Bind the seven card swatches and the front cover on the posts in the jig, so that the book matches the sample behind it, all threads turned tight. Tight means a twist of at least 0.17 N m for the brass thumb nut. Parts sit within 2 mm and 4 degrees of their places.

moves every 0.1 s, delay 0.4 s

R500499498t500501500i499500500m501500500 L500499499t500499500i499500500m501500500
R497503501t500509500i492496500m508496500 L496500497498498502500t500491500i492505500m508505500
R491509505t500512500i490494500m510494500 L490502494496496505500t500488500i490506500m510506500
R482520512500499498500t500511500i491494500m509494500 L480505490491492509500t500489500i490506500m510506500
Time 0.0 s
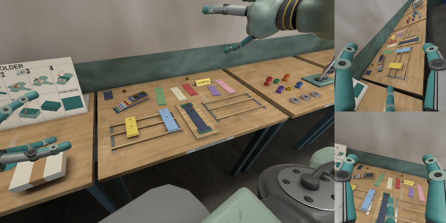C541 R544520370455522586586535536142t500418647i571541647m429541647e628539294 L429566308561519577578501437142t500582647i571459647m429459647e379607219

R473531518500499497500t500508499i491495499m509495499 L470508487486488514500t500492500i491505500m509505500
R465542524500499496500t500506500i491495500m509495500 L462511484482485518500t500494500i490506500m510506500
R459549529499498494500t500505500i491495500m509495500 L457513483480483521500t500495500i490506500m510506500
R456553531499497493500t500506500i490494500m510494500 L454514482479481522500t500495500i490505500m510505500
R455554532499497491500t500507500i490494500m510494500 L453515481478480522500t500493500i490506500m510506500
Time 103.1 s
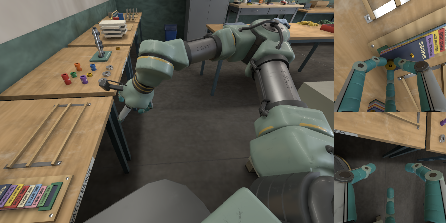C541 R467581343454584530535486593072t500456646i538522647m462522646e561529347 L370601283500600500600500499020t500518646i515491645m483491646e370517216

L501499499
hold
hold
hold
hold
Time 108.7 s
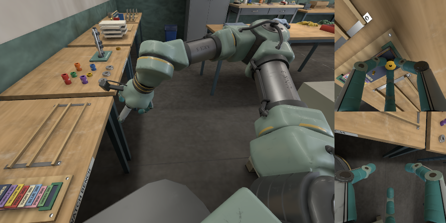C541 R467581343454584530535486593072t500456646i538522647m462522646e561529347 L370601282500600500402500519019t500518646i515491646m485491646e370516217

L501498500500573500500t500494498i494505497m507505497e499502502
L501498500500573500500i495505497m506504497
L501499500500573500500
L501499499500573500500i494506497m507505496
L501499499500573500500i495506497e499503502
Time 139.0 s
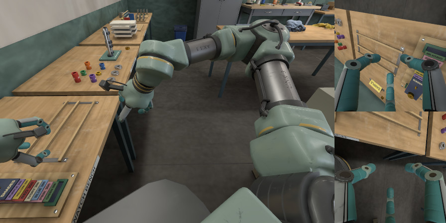C541 R467581343454584530535486593072t500456646i538522647m462522646e561529347 L412581308494584555565545439050t500533647i529484647m472483646e377507224

B515479572
B516478576
B516478579
B517477581
B517477583
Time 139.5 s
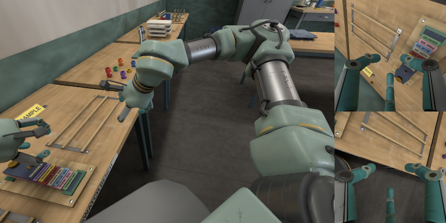C541 R467581343454584530535486593072t500456646i538522647m462522646e561529347 L412581308494584555565545439050t500533647i529484647m472483646e377507224

B518477583
B517477581
B516478579
B516479576
B515480572
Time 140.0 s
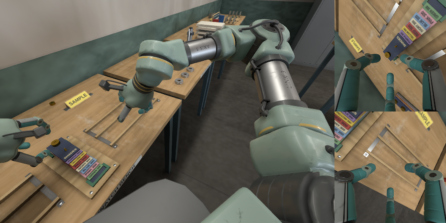C541 R467581343454584529535487593072t500456646i538522647m462522646e561529347 L412581308494584555565545439050t500533647i529484647m472483646e376507223

B514481567
B512482561
B511484554
B510486547
B508489540
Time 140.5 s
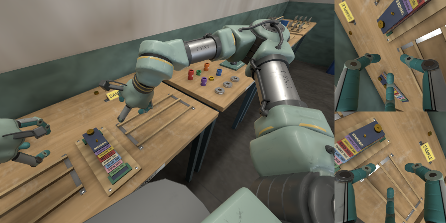C541 R467581343454584529535487593072t500456646i538522647m462522646e561528347 L412581308494584555565545439050t500533647i529484647m472483646e377507223

B506491531
B504494522
B502496513
B501498506
B499498506
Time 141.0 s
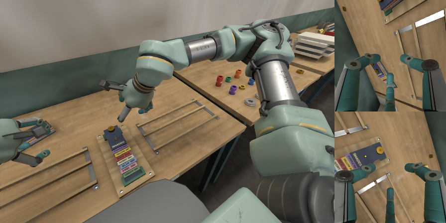C541 R467581343454584529535487593072t500456646i538522647m462522646e561528346 L412581308494584555565545439050t500533647i529484647m472483646e377507223

B497496514
B496493524
B495490533
B493487541
B491484549
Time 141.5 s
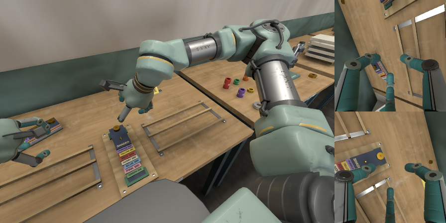C541 R467581343454584529535487593072t500456646i538522647m462522646e562528346 L412581308494584555565545439050t500533647i529484647m472483646e377506224

B490482556
B490480563
B489478569
B488476573
B488475577
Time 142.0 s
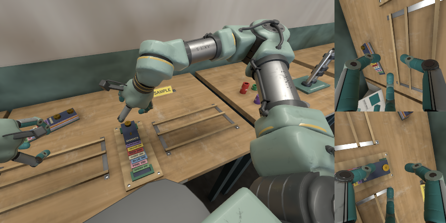C541 R467581343454584530535486593072t500456646i538522647m462522646e561528347 L412581308494584555565545439050t500533647i529484647m472483646e377507223

B488475580
B487474582
B487474582
B487474582
B487475580
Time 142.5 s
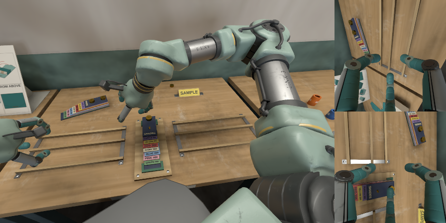C541 R467581343454584529535486593072t500456646i538522647m462522646e561529347 L412581308494584555565545439050t500533647i529484647m472483646e377507223

B488475578
B488476574
B489478570
B490480564
B491482558
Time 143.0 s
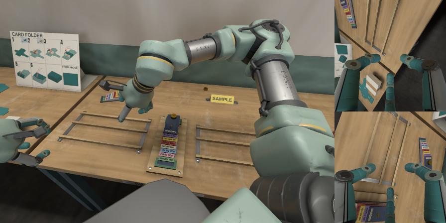C541 R467581343454584530535486593072t500456646i538522647m462522646e561529347 L412581308494583555565545439050t500533647i529484647m472483646e377507224

B491484551
B492486543
B494489534
B496492526
B497495517
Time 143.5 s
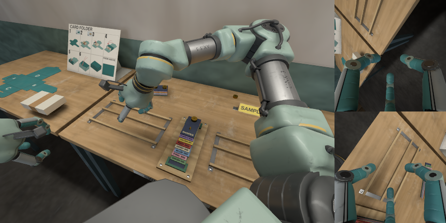C541 R467581343454584529535487593072t500456646i538522647m462522646e561529347 L412581308494584555565545439050t500533647i529484647m472483646e377507223

B499498508
hold
hold
hold
hold
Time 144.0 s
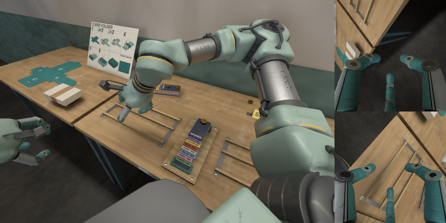C541 R467581343454584529535487593072t500456646i538522647m462522646e561529347 L412581308494584555565545439050t500533647i529484647m472483646e376507223

R510500502499501500500t500502500i498499500m502499500
R521502507498502499500t500511500i490495500m509495500
R537505513495504498500t500512500i489494500m510494500
R551507518494506497500t500512500i489494500m510494500
R563509523492508496500t500504500i497498500m504498500
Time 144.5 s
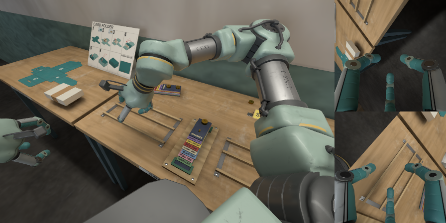C541 R468581343454584529535487593071t500456646i538522647m462522646e562529347 L412581308494584555565545439050t500533647i529484647m472483646e377507223

R571510525492509495500t500504499i495497498m505497499
R574511527491509495500t500503500i497498500m503498500
R576511527491509494500t500504500i496498500m504498500
R576511527491509494500t500500501i500500501m501500500
R576511527492510494500t500504499i495497498m505497498
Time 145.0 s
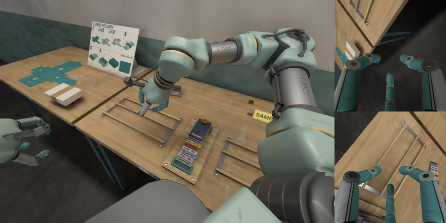C541 R488585351460588526542493590045t500470646i526515646m473516646e581534342 L412581308494584555565545439050t500533647i529484647m472483646e377507223

R576511527492510494500t500501500i499499500m502499500
R576511527492510494500t500503499i496498499m503498499
R576511527492510494500t500505498i493496498m506496498
R575511526493510494500t500499501i501500501m499500501
R575511526493510493500t500498501
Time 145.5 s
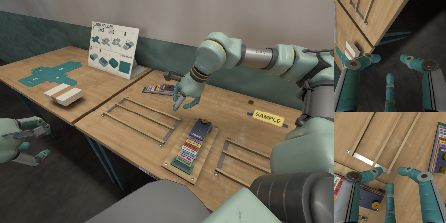C541 R518590362469593519553500585034t500475646i521513646m478513645e603543330 L412581308494584555565545439050t500533647i529484647m472483646e376507223

R575511527493510493500
R576511527493510493500
R576511527494510493500i501501500
R576511526494510492500
R575511526494511492500
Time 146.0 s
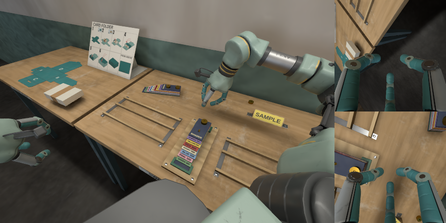C541 R549595374479597513565504576034t500474646i521512647m478512646e613550320 L412581308494584555565545439050t500533647i529484647m472483646e376507223

R575510527494511492500
R574509527495510492500
R571508525495510492500e488491514 Le500501502
R565507522496509493500
R552503518497507494500
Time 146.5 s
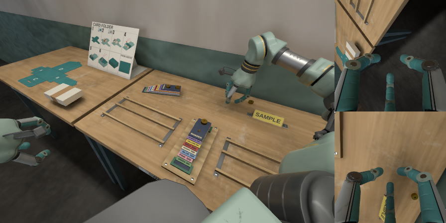C541 R580600385490599506575504566036t500474646i522513647m478513647e615551318 L412581308494584555565545439050t500533647i529484647m472483646e376507223

R538501513499505495500
R522499508
R510499503
hold
hold
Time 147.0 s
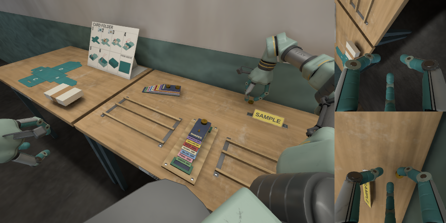C541 R603604393497600500582502557036t500474646i522513647m478513647e611549322 L412581308494584555565545439050t500533647i529484647m472483646e376507223

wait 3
R499498498
R498497498
hold
hold
R499498498
hold
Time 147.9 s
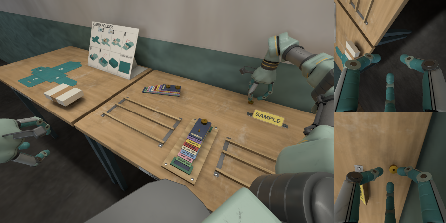C541 R607604395500600500583500556036t500474646i522513647m478513647e609548324 L412581308494584555565545439050t500533647i529484647m472483646e376507223

hold
R503506502
R506513505
R507520505499501500500
R505521504t500504500i496498500m504498500
R502517501t500512500i490494500m510494500
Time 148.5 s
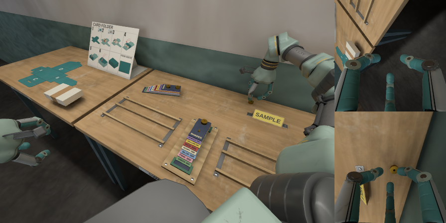C541 R607604395500600501583500556036t500474646i522513647m478513647e609548324 L412581308494584555565545439050t500533647i529484647m472483646e376507223

R501511500i490494500m510494500
Rt500503499i496497498m504498498
Rt500504497i493496496m507496496
Rt500507496i491494494m510495494
Ri491495496m509495496
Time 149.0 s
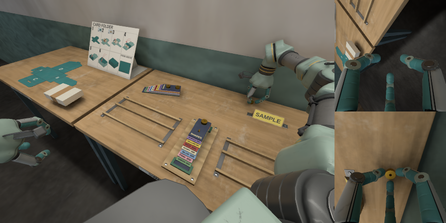C541 R609612397500600499584501555020t500483647i516509647m484509647e607550326 L412581308494584555565545439050t500533647i529484647m472483646e376507223

R500500498
hold
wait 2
R500497498
R500495498
R500491498
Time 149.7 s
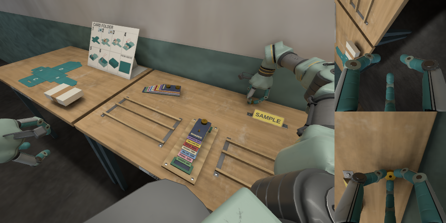C541 R609612397500600500584500555019t500483646i515509646m485508646e607550327 L412581308494584555565545439050t500533647i529484647m472483646e376507224

R500486498500499500500
R497478496500497500500t500503499i494497498m506497498
R493472493501495500500t500500501i496498498m504499498
R481473485501489500500t500501500i497499499m502499499
R469477477500483500500t500498502i502502503m497502503
R460483471500478500500i503502502m497502502
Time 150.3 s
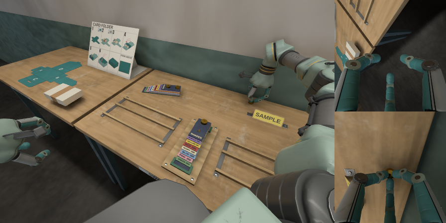C541 R609609396500600499583501556005t500488644i509505643m491505643e607549326 L412581308494584555565545439050t500533647i529484647m472483646e376507223

R457487468500476500500t500501500i499499500m502499500
R458490468500477500500t500499501i501500501m499501501
R470492476500483500500t500500501i502501502m498501502
R483495486t500501500i500500501m499500500
Rt500501500i501501501m499500501
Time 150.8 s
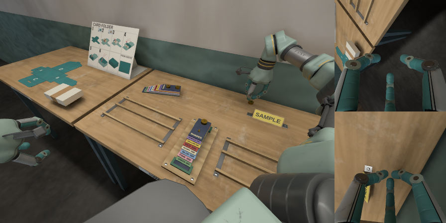C541 R597601389500600500568500573009t500486646i510506645m490506645e613550320 L412581308494584555565545439050t500533647i529484647m472483646e376507223

hold
hold
R506499502500504500500t500497500i503502500m497502500
R513501507500508500500t500488500i510506500m490506500
R523504514500514500500t500487500i511506500m489507500
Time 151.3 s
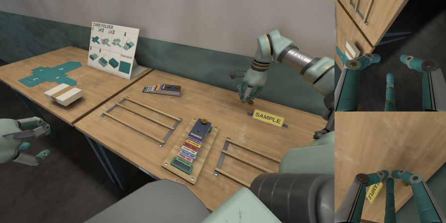C541 R590600383500600500557500582009t500487646i511506646m489506646e615551318 L412581308494584555565545439050t500533647i529484647m472483646e376507223

R531506519500519500500
R536507522500522500500
R536507523500522500500
R531505519501518499500
R523503514501514499500
R513501507
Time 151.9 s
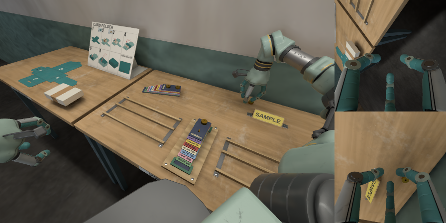C541 R597601388500600500569501572034t500474646i521512646m478513646e613550320 L412581308494584555565545439050t500533647i529484647m472483646e376507223

hold
hold
hold
hold
R502506501
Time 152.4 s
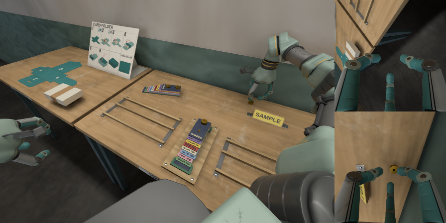C541 R608604395500600500583500556036t500474646i522513647m477513646e609549324 L412581308494584555565545439050t500533647i529484647m472483646e376507223

R503514503
R503520504
R502521502t500503500i496498500m503498500
R501516501t500511500i490494500m510494500
R500510499t500511500i490494500m510494500
Rt500504500i498499499m502498499
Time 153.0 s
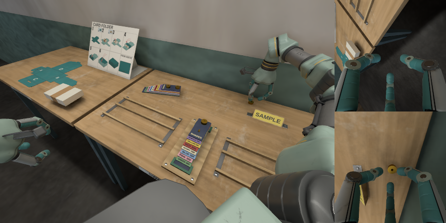C541 R609607396500600500583500556036t500474646i522513647m477513646e608550325 L412581308494584555565545439050t500533647i529484647m472483646e376507223

Rt500502498i495497497m504498497
Rt500505497i491494495m508495495
hold
hold
Rm507496497
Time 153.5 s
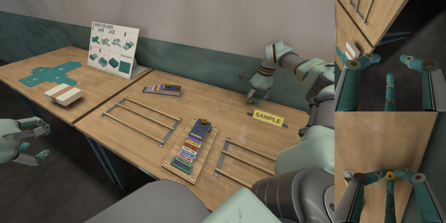C541 R609612396500600500583500556021t500482647i516509647m484509647e608551326 L412581308494584555565545439050t500533647i529484647m472483646e376507223

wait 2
R500497498
R500494498
R500490498
R499486498t500503499i495497498m504498499
R497478497500498500500
R492472494500496500500t500504498m504498498
R481472486500489500500t500504499i495497498m505497498
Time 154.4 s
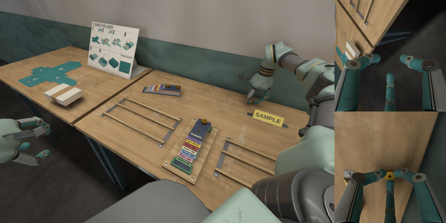C541 R609612396500600500583500555019t500482646i515508646m485508646e608551325 L412581308494584555565545439050t500533647i529484647m472483646e376507223

R469478477500483500500t500503499i496498498m505497498
R461484470500478500500t500500502i501501502m500500502
R457487467500476500500t500500502i503502503
R456489466500475500500t500497501i503502502m497502502
R462491471500479500500t500499501i501501501m499501501
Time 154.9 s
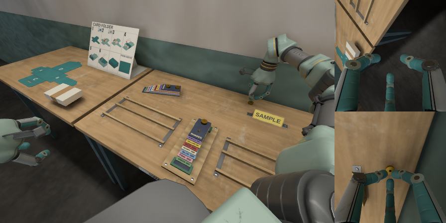C541 R605604394500600500579500561008t500486644i509505644m489506644e611549323 L412581308494584555565545439050t500533647i529484647m472483646e376507223

R475494481500486500500t500501499i498499499m502499499
Rt500506498i494497497m506497497
R496498496499498501500t500508497i491495495m509495495
hold
Rt500496502i505503503m496503503
